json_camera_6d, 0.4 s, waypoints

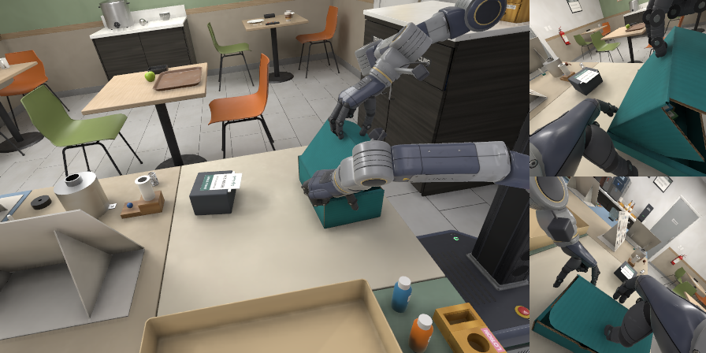R 221 -114 788, -2 84 55, -98 9 -17, 47, tips 15 15 124, 23 77 126, 6 77 125, -10 41 66, -21 39 59. L 169 56 767, 30 58 76, 81 27 -52, 96, tips 15 10 123, 24 -104 125, 7 -105 125, -10 -40 66, -21 -39 60. Base. Camera 1363, -11 -82 -57
{"right": {"position": [0.221, -0.114, 0.788], "rotation": [0.188, 0.542, -0.819, -0.982, 0.089, -0.166], "gripper": 0.047, "thumb": [0.015, 0.015, 0.124], "index": [0.023, 0.077, 0.126], "middle": [0.006, 0.077, 0.125], "ring": [-0.010, 0.041, 0.066], "little": [-0.021, 0.039, 0.059]}, "left": {"position": [0.169, 0.056, 0.767], "rotation": [0.505, -0.773, 0.384, 0.808, 0.268, -0.524], "gripper": 0.096, "thumb": [0.015, 0.010, 0.123], "index": [0.024, -0.104, 0.125], "middle": [0.007, -0.105, 0.125], "ring": [-0.010, -0.040, 0.066], "little": [-0.021, -0.039, 0.060]}, "base": [0.000, 0.000, 0.000]}

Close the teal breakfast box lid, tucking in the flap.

{"right": {"position": [0.224, -0.096, 0.801], "rotation": [0.189, 0.540, -0.820, -0.944, -0.128, -0.303], "gripper": 0.045, "thumb": [0.016, 0.018, 0.124], "index": [0.024, 0.077, 0.126], "middle": [0.006, 0.078, 0.125], "ring": [-0.010, 0.041, 0.066], "little": [-0.021, 0.039, 0.059]}, "left": {"position": [0.169, 0.056, 0.767], "rotation": [0.505, -0.773, 0.384, 0.808, 0.268, -0.524], "gripper": 0.096, "thumb": [0.015, 0.010, 0.124], "index": [0.024, -0.104, 0.125], "middle": [0.007, -0.105, 0.125], "ring": [-0.010, -0.040, 0.066], "little": [-0.021, -0.039, 0.059]}, "base": [0.000, 0.000, 0.000]}
